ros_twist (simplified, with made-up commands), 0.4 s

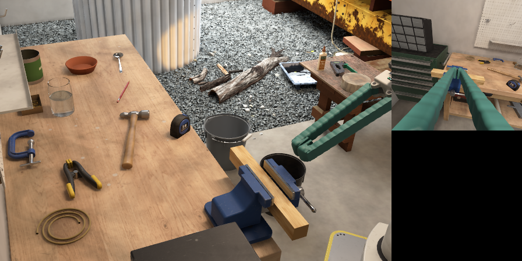R 442 347 1068, 60 69 -42, 76 -66 0, 0. Camera 334 1344 1749, 32 -77 -55, -92 -39 2

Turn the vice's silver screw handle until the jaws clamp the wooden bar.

twist: {linear: {x: -0.001, y: 0.000, z: -0.087}, angular: {x: 0.00, y: 0.00, z: 0.00}}
gripper: {position: 0.000}
